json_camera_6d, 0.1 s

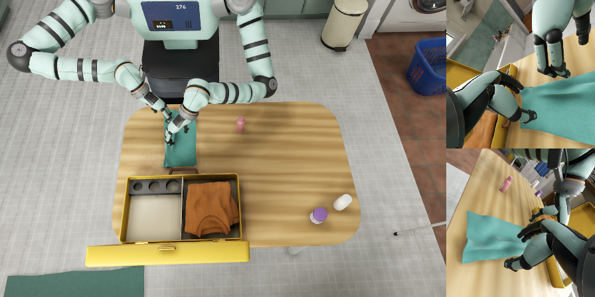R -228 -125 1065, 1 46 89, 82 50 -27, 51, tips 13 8 105, 18 71 105, 3 71 105. L -159 -45 1023, 1 46 89, 77 -57 28, 50, tips 13 -8 104, 18 -71 105, 4 -71 105. Base. Camera 981, 1 -46 -89
{"right": {"position": [-0.228, -0.125, 1.065], "rotation": [0.568, -0.732, 0.375, 0.823, 0.502, -0.268], "gripper": 0.051, "thumb": [0.013, 0.008, 0.105], "index": [0.018, 0.071, 0.105], "middle": [0.003, 0.071, 0.105]}, "left": {"position": [-0.159, -0.045, 1.023], "rotation": [-0.638, -0.682, 0.356, 0.770, -0.572, 0.284], "gripper": 0.050, "thumb": [0.013, -0.008, 0.104], "index": [0.018, -0.071, 0.105], "middle": [0.004, -0.071, 0.105]}, "base": [0.000, 0.000, 0.000]}

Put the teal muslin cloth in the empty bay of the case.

{"right": {"position": [-0.226, -0.115, 1.061], "rotation": [0.664, -0.666, 0.340, 0.747, 0.587, -0.311], "gripper": 0.051, "thumb": [0.013, 0.007, 0.105], "index": [0.018, 0.071, 0.105], "middle": [0.003, 0.071, 0.105]}, "left": {"position": [-0.145, -0.055, 1.030], "rotation": [-0.739, -0.598, 0.310, 0.673, -0.658, 0.336], "gripper": 0.051, "thumb": [0.012, -0.008, 0.104], "index": [0.018, -0.071, 0.105], "middle": [0.004, -0.071, 0.105]}, "base": [0.000, 0.000, 0.000]}
